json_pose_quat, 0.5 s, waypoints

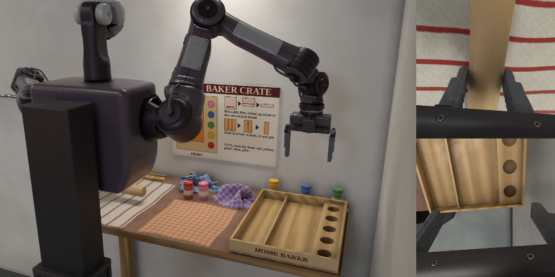R 311 -524 298, 0 0 -100, 0 -100 0, 110. L 390 219 62, 9 0 -100, 100 -2 9, 41. Base. Camera -828 -661 672, 89 35 -28, 37 -93 0
{"right": {"position": [0.311, -0.524, 0.298], "rotation": [0.000, -1.000, 0.000, 0.001], "gripper": 0.110}, "left": {"position": [0.390, 0.219, 0.062], "rotation": [0.032, 0.712, 0.700, 0.034], "gripper": 0.041}, "base": [0.000, 0.000, 0.000]}

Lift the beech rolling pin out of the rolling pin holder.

{"left": {"position": [0.352, 0.219, 0.045], "rotation": [0.029, 0.712, 0.701, 0.031], "gripper": 0.031}}
